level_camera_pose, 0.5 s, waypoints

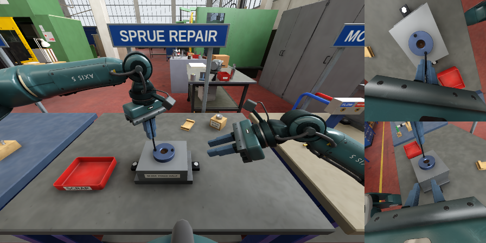R 91 272 256, -82 54 19, 23 1 97, 30. L -103 264 311, 1 100 -1, -68 0 -73, 4. Base. Head 0 34. Camera 441, 0 57 82, 100 0 0
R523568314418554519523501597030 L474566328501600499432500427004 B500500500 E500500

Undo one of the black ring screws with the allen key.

L474566326501600501533501406000
